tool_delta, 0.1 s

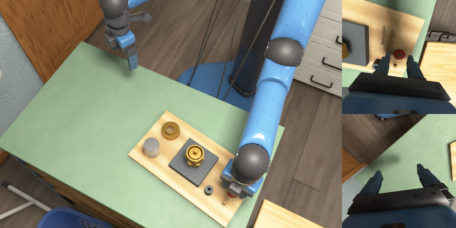R -155 836 670, 0 100 0, 59 0 -81, 94. L 178 910 253, 0 100 0, 83 0 -56, 45. Camera 957, 0 88 48, 100 0 0

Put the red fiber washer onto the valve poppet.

R500500500 L499501518500500500500
